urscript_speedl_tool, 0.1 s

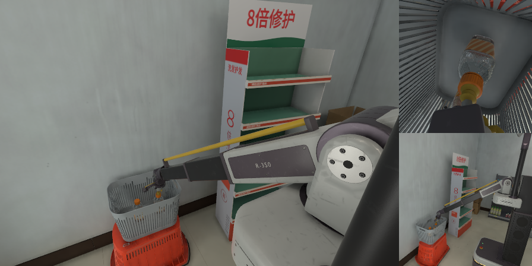R -247 898 1006, -17 96 23, 76 28 -59, 0. Camera 1362, 1 43 90, 100 -1 0

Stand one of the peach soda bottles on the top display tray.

speedl(in_tool([0.007, -0.013, -0.141, 0.00, 0.00, 0.00]), a=5)
rq_move(255)
